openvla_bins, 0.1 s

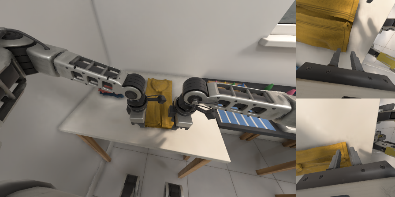R 114 112 436, -7 63 77, -9 77 -64, 29. L -25 102 445, 8 65 76, -9 76 -64, 32. Base. Camera 437, 0 -71 -70

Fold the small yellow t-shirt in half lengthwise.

128 130 131 128 128 128 68 128 130 131 127 128 128 73 128 128 128
